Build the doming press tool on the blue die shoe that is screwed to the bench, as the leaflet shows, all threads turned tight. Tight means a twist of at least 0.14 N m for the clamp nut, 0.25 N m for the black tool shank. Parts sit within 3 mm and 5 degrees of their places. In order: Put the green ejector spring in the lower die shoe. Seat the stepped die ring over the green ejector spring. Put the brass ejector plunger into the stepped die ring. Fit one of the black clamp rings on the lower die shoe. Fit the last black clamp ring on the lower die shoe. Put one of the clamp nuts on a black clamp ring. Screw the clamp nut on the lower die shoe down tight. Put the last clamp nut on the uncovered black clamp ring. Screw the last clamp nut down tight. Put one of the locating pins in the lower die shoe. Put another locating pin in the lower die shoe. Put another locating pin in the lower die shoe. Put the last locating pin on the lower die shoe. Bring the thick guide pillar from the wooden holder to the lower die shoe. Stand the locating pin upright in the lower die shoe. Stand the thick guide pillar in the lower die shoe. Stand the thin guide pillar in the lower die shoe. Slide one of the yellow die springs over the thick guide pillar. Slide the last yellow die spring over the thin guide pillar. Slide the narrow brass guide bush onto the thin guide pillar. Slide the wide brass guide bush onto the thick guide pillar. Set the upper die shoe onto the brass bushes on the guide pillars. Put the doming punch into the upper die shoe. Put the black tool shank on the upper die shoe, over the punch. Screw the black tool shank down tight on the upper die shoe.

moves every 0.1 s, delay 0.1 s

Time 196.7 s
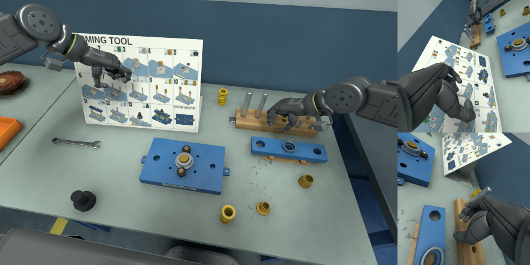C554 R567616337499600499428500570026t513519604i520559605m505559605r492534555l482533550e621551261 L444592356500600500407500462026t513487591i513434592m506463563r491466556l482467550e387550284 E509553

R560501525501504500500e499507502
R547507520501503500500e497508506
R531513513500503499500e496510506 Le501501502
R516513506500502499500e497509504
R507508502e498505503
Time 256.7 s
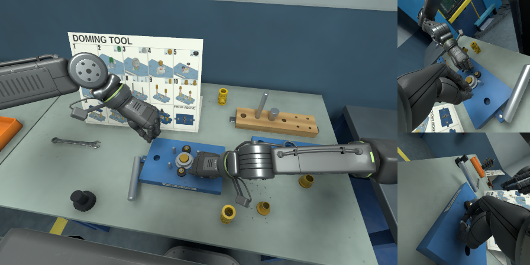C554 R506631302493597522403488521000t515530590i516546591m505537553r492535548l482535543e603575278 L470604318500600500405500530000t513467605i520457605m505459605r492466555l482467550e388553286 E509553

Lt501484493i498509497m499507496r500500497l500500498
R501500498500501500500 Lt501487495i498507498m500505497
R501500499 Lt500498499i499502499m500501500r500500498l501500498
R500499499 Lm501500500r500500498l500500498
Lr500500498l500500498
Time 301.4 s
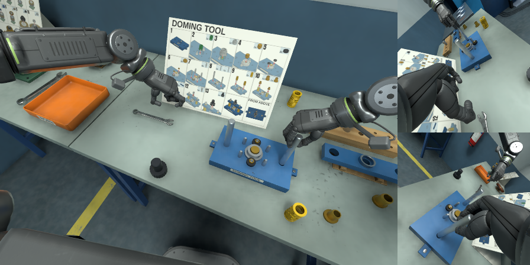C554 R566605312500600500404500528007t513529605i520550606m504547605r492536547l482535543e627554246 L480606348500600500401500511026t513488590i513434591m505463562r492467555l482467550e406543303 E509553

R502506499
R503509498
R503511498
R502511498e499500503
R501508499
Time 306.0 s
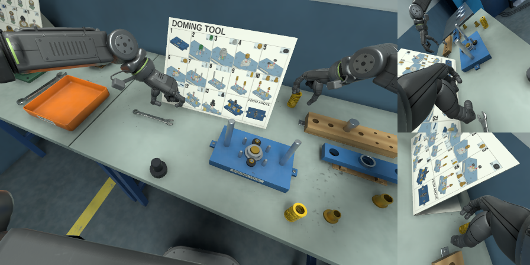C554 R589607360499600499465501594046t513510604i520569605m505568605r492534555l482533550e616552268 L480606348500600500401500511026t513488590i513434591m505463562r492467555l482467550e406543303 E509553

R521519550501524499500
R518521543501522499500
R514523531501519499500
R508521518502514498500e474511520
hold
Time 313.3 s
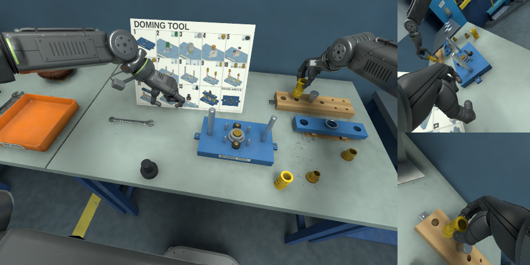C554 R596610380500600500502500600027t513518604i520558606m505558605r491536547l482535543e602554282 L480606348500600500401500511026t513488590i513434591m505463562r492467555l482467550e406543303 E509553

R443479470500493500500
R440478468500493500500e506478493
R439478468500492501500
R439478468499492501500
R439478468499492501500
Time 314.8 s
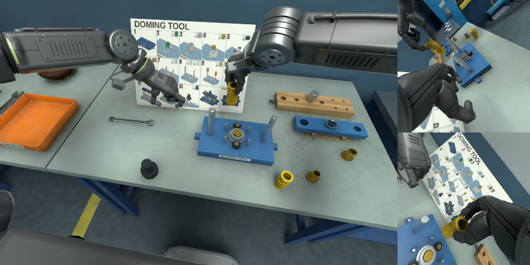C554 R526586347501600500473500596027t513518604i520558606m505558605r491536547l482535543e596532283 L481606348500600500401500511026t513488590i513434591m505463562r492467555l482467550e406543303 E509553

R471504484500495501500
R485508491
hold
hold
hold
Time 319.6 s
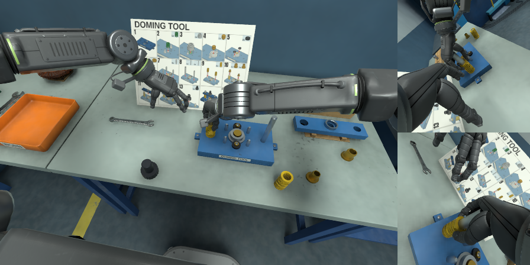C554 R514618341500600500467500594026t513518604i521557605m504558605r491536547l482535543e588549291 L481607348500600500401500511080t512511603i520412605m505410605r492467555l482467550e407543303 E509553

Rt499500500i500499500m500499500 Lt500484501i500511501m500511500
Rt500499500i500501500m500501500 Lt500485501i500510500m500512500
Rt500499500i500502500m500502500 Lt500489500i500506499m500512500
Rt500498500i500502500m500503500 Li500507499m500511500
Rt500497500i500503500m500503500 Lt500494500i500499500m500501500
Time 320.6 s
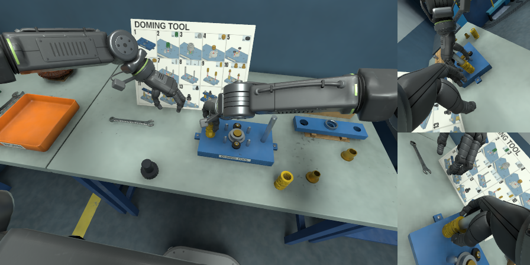C554 R514618341500600500467500594042t513512605i520566606m505567606r491535551l481533547e588549291 L481607348500600500401500511045t513488604i520430606m505431605r492466555l482467550e407543303 E509553

Rr500500502l501500501
R500493499r500500502
R500483499l500500501
R501467499r500500502l500500501 L504500492500499500500
R501452499500499500500l500500501 L510501481500497500500
R503440498e506465491 L519503467500494500500
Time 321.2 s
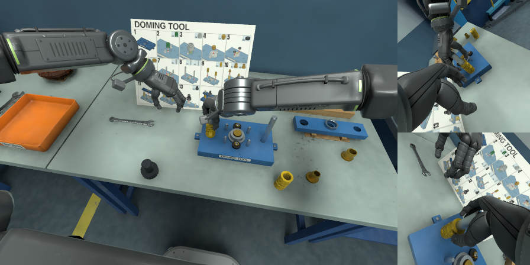C554 R514614341500600500467500594042t513512605i520566606m505567606r492534555l482533549e588546291 L481607347500600500401500511045t513490604i520432606m505432605r492466556l482467550e407543303 E509553

R505432496500498500500e507461488 L527504454500492500500
R517437491500497500500l500500501e517464481 L535505446500490500500
R533450483500497500500 L541506443500489500500e509488504
R549471476500497500500 L548506445500489500500e519494512
R559493471500497500500 L554505449500488499500e528497518
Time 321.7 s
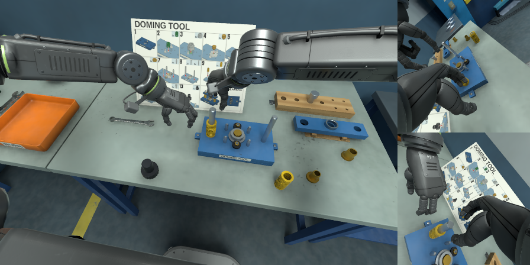C554 R518590339500600500464500593042t513512605i520566606m505567606r492534556l482533550e594532285 L491609331499600501400499500045t513490604i520432606m505432605r492466556l482467550e407538302 E509553

R564510469 L559505454500488499500e541496524
R565520469499497500500 L562505459499488499500e550499527
R565523468 L565505465499488499500
R565524468499498500500 L567505471500488499500
R565525468499498499500 L569505476500487498500
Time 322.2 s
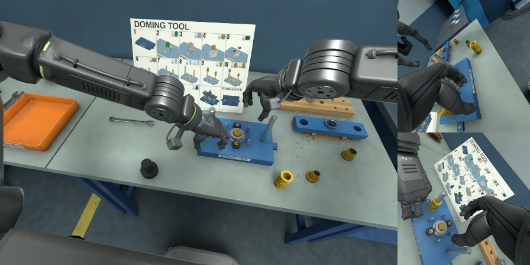C554 R542591328500600501461499592042t513512605i520566606m505567606r492534556l482533550e615536266 L513611313499600500401499484045t513490604i520432606m505432605r492466556l482467550e422537311 E509553

R564525468499498499500 L570504480501487498500e572520518
R564525468499498499500 L570504481500488498500
R564524468500498500500 L570504482501488499500
R563526468500498500500 L569504482500488499500
R561529469500498500500 L568504483501488499500e573515494
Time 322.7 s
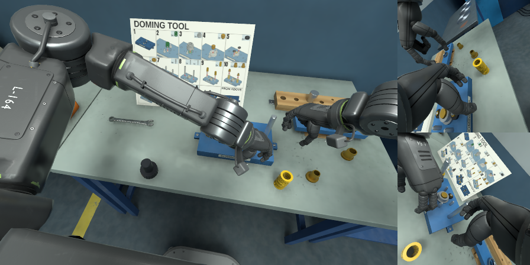C554 R567601315500600500458499591042t513512605i520566606m505567606r492534556l482533550e629546239 L541613304499600500405499468045t513490604i520432606m505432605r492466556l482467550e450544318 E509553

R554537473499498499500 L558508485501490499500e563521491
R544546478499498499500 L542515489501492499500e545527492
R530551484499498499500e500510482 L525516494500494499500e526530494
R516548491500498499500 L511512498e513522496
R506536495 Le506512498
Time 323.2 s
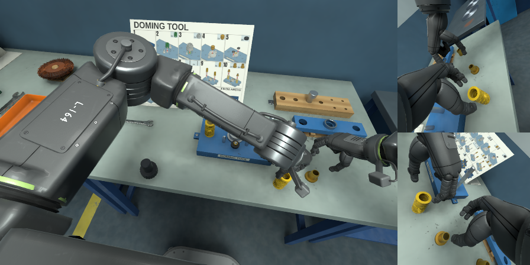C554 R588617305499600500455500590042t513512605i520566606m505567606r492534556l482533550e630555220 L562618299500600500410500456045t513490604i520432606m505432605r492466556l482467550e472553315 E509553

R501521497
hold
hold
hold
hold
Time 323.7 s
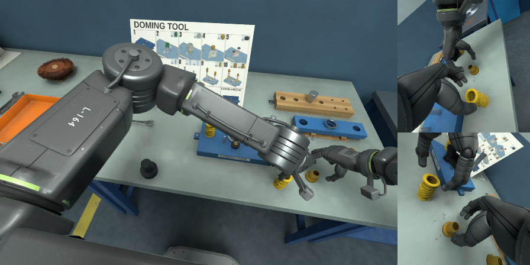C554 R590627303500600500454500589042t513512605i520566606m505567606r492534556l482533550e630556220 L563619298500600500411500455045t513490604i520432606m505432605r492466556l482467550e474556315 E509553

hold
hold
R497499500 L499500500
R497499501
hold
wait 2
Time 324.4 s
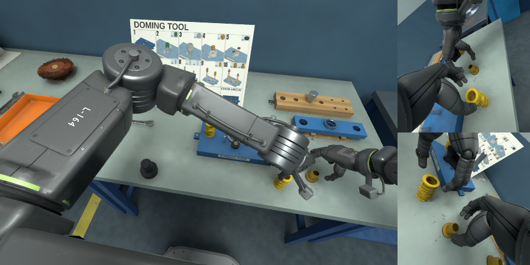C554 R590627304500600500454500589042t513512605i520566606m505567606r492534556l482533550e631556221 L563619299500600500411500455045t513490604i520432606m505432605r492466556l482467550e474556315 E509553

hold
L497511500t500496500i500504500m500504500e497516500
L496520500t500495500i500505500m500505500e496528499
L496521500t500495500i500505500m500505500e496527499
Lt500496500i500506500m500505500e498516499
Lt500496500i500506500m500505500
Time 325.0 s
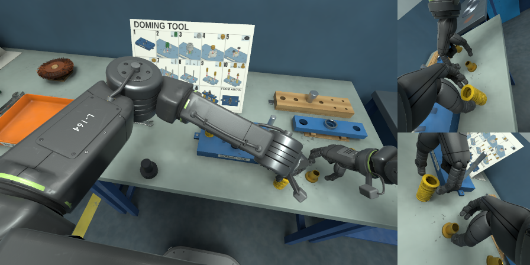C554 R590626304500600500454500589042t513512605i520566606m505567606r492534556l482533550e631556221 L563624299500600500411500455035t513485604i520437606m505437605r492466556l482467550e472562315 E509553

Lt500496500i500506500m500505500
Lt500496500i500502500m500505500
Lt500501500m501505500
Lt500499500i500503499m501500500
Lt500493499i499506499m500502499r500500499l500500499
Lt501488497i499507498m500503498r500500497l500500498
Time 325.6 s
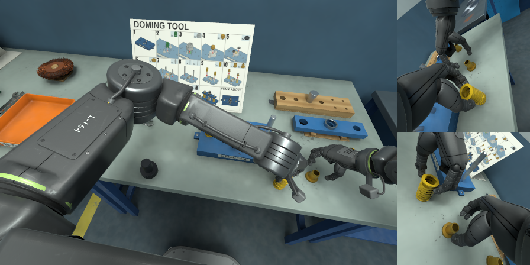C554 R590626304500600500454500589042t513512605i520566606m505567606r492534556l482533550e631556221 L563625299500600500411500455029t513484605i520441606m506443606r492466556l482467550e472563314 E509553

L499498500t501487497m500504498
L499490500i499507499m500504499r500500497l501500498
L499479501i499508499l501500498
L498462503m499505499r500500498
L497449508i499508498r500500498l500500498
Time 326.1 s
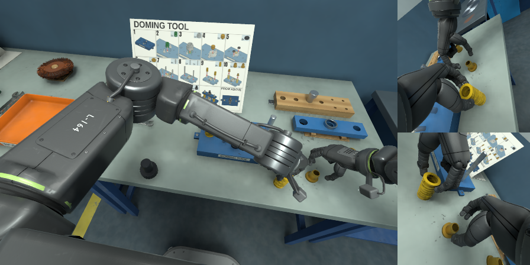C554 R590626304500600500454500589042t513512605i520566606m505567606r492534556l482533550e630556221 L563623299500600500411500455026t513481604i520442606m505443605r492466552l483467547e472562315 E509553

L495441518t501487498i499509498r500500498l500500498
L493439528m500505498r500500498
L491442538i499508498r500500498l500499498e481467503
L489446545r500499498e480470502
L488449549
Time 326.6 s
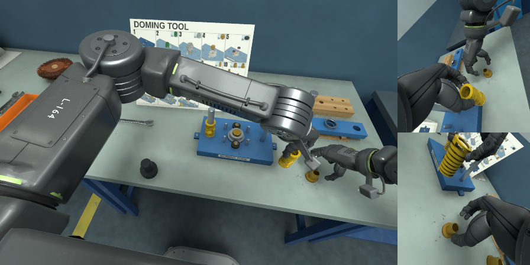C554 R590626304500600500454500589042t513512605i520566606m505567606r492534556l482533550e630556221 L561602307500600500411500455026t512482605i520442606m505444605r492467549l482467545e467550316 E509553

L488451551
L488457552
L488467549
L491488537
L494507522
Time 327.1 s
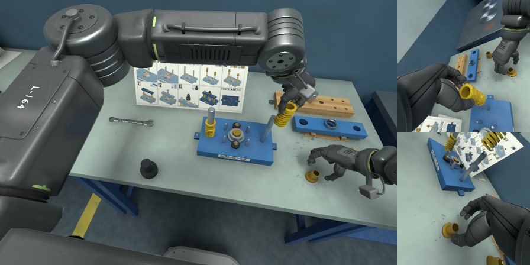C554 R590627304500600500454500589042t513512605i520566606m505567606r492534556l482533550e631556221 L557584328500600500411500455026t512482605i520442606m505444605r492466548l482466544e460542317 E509553

L496513509t502487497r500499499l500499499
hold
L498503499501499500500
hold
hold
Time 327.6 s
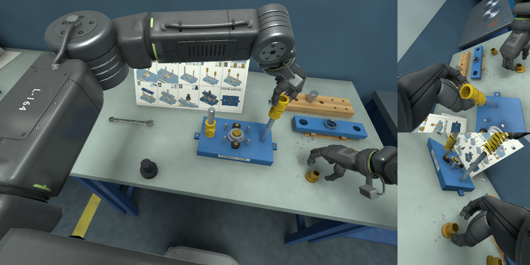C554 R590627304500600500454500589042t513512605i520566606m505567606r492534556l482533550e631556221 L556586333500600500411500455026t513482605i520442606m505444605r492465547l482465543e459544317 E509553

L499499499
L499500499
L500502499
L500503499
L500504499
L499505499
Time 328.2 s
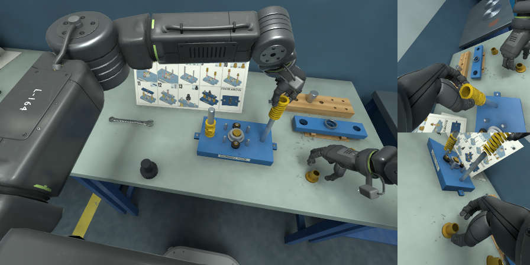C554 R590627304500600500454500589042t513512605i520566606m505567606r492534556l482533550e631556221 L556587333500600500411500454026t513482605i520442606m505444605r492465547l482465543e460545317 E509553

L498506499
L498510499e500502500
L498515500
L499522500
L499530500
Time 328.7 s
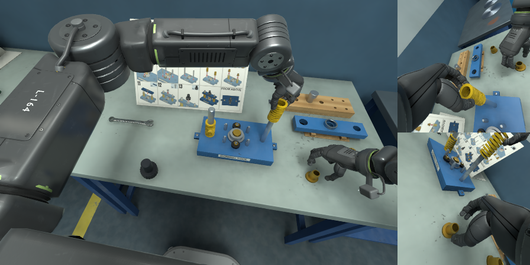C554 R590626304500600500454500589042t513512605i520566606m505567606r492534556l482533550e631556221 L556590333500600500411500454026t513482605i520442606m505444605r492465547l482465543e460546317 E509553

L499536499
L498540500
L498542499
L498542499
L498539499e504520499
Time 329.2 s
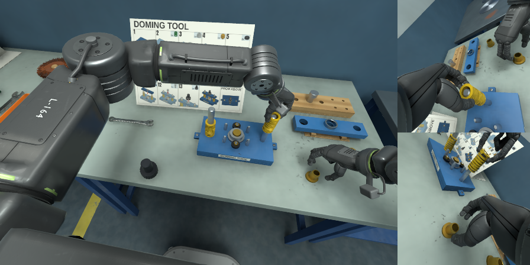C554 R590626304500600500454500589042t513512605i520566606m505567606r492534556l482533550e631556221 L556604334500600500411500454026t513482605i520442606m505444605r492465547l482465543e460553318 E509553

L498533500
L499524499
L499514499
hold
hold
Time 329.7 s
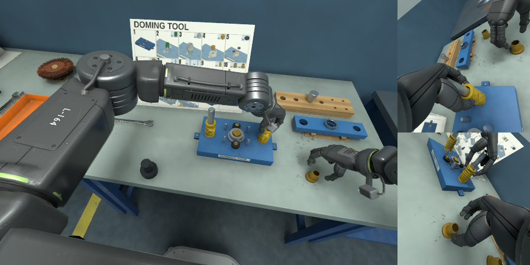C554 R590627304500600500454500589042t513512605i520566606m505567606r492534556l482533550e631556221 L556618334500600500411500454026t513482605i520442606m505444605r492465547l482465543e461560317 E509553

hold
R499503499t500505500i500495500m500494500 Lt500493499i499504499m500502500
R499508499 Lt500501500i500501500m500501500
R499515498t500505500i500494500m500494500 Li500499500m500499500
R499519498t500504500i500494500m500494500 L499498499t501501500i500498500m500498500
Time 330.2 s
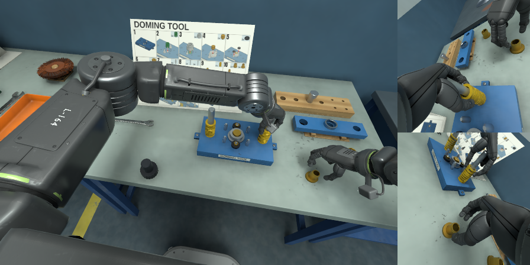C554 R590627304500600500454500589035t513515605i520563606m505562606r492534556l482533550e631556221 L556618334500600500411500454027t512483605i520442606m505444605r492465547l482465543e461560317 E509553

R499516498t500504500i500494500m500494500 L499488499t500502500i500497500m500498500
Rt500504500i500494500m500494500 L499475499500501500500t500503500i500497500m500497500
Rt500505500i500494500m500494500 L499458499500504500500t500507500i500491500m500491500r500501503l500500502
Rt500505500i500494500m500494500 L498445498500507500500t500511500i500487499m500486500l500501503
Rt500503500i500494500 L495435498500510500500t500515500i499484499m500483500r500501506l500502505e494468501
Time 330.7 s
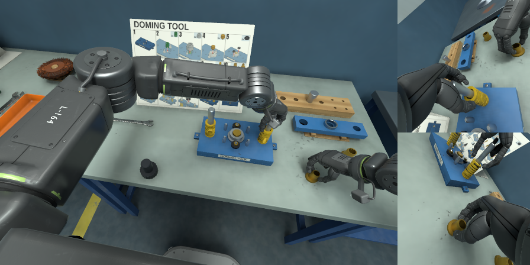C554 R590633303500600500454500589020t513521605i520554606m505554606r492534556l482533550e631556223 L556612334500600500411500455037t513487605i521437606m505438605r492465548l482465543e461558317 E509553

Rt500505499i499497499m500497498r500500499 L489433496500513500500t500516500i499484500m501483500e487466500
Rt501510497i499497498m500496497r500500498l501500498 L473443492500516500500m501488500l500500502e471474500
Rt501513496i499496498m500496497r500500497 L455461487500518500500r500500502l501500501
R498499500 L440484483499517500500t500501500l501500501
R498497500i499493498m499494498r500500498l501500498 L433504482499516500500l500500501
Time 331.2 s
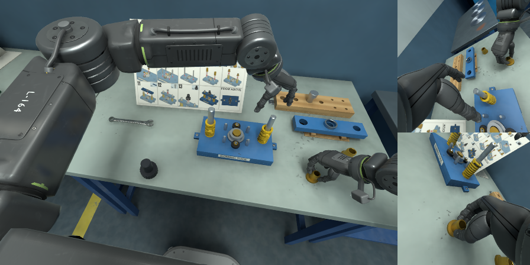C554 R590633303500600500454500589017t513523604i520552605m505552605r492534554l482533549e630556223 L550589332500600501404500472078t513506604i520415606m506416606r492466554l482467548e452546318 E509553

R498490500r500500498 L430518481499514501500r500500501l500500501
R498481500 L430524481499514501500l500500501e434518485
R494468504m500494498r500500498l500500498 L430526480499513501500e436517481
R487458509 L430527480499513501500e437516476
R478452518 L430527480499513501500
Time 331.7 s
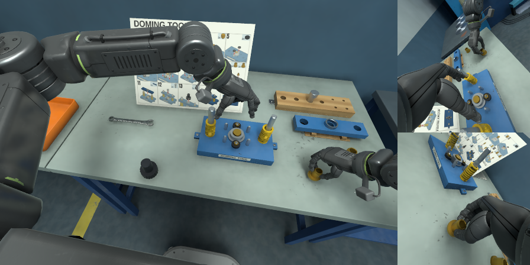C554 R589628304500600500454500589016t513523604i520552605m505551605r492534551l483533546e631556221 L523593326500600501400501492078t512506605i520416606m506416606r492466555l482467550e426551314 E509553

R469452524r500500498l500500498 L429528481499513501500
R464453529 L430527481499513501500
R461455531 L430527481499513501500
R460456532 L430527480499513500500
R460456532r500501499l500501499 L430527480499513500500e455506452
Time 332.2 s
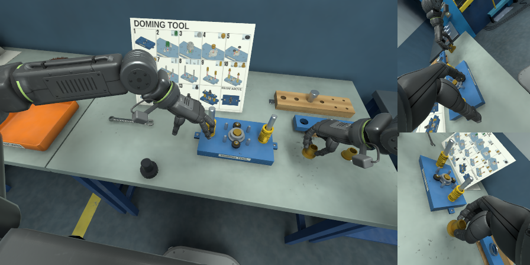C554 R579609314500600500454500589016t513523604i520552605m505551605r492534549l482533544e630551232 L496603319500600501400500510078t512506605i520416606m506416606r492466555l482467550e402558301 E509553

R460456532 L431527480499513501500e460502452
R461457532 L435527481499512501500e466499454
R461465532 L449528484499510501500
R463475530r500501499l500501500 L465528489500508501500
R473494522 L481521494
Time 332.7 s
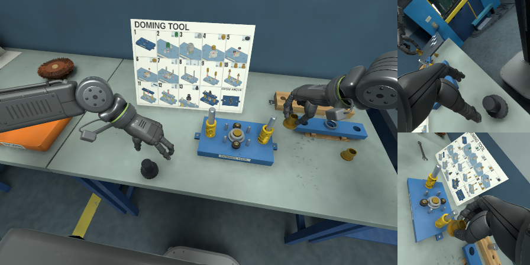C554 R563593328500600500454500589016t513523604i520552605m505551605r492535548l482534543e625542252 L470615313501600501404500526078t512506605i520416606m506416606r492466555l482467550e386560282 E509553

R485510512 L491512497500503501500
R495514504 L497504498
hold
hold
hold
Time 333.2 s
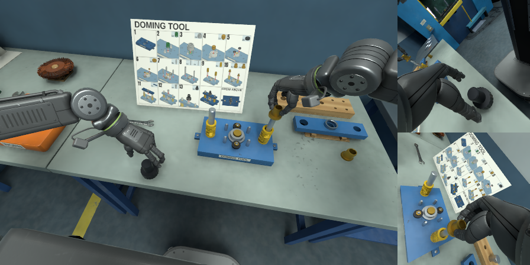C554 R556594333500600500454500589016t513523604i520552605m505551605r492535547l482535543e620542260 L465620311500600501405500531078t512506605i520416606m506416606r492466555l482467550e384561279 E509553

hold
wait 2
L501499499
R501499498 L502499499
hold
hold
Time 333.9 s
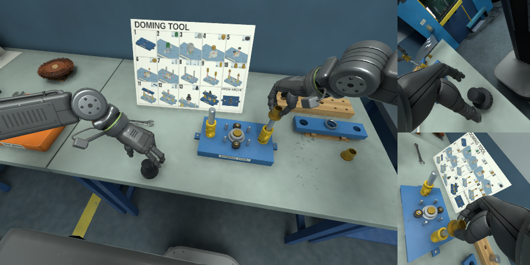C554 R557594333500600500454500589016t513523604i520552605m505551605r492535547l482535543e620542260 L465620311500600500405500531078t512506605i520416606m506416606r492466555l482467550e385561280 E509553

R501500499
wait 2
R501500501
R502500502
R501501502
R500502500
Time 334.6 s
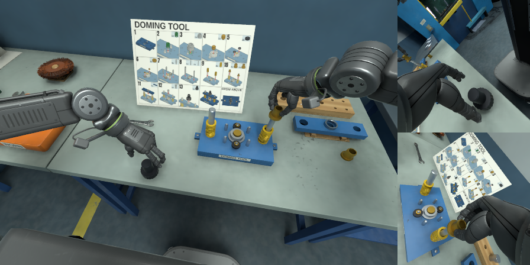C554 R557595334500600500454500589016t513523604i520552605m505551605r492535547l482535543e621542260 L465620311500600500405500531078t512506605i520416606m506416606r492466555l482467550e385561280 E509553

R500505499
R500507498
R500511498
R500516498
R500524498
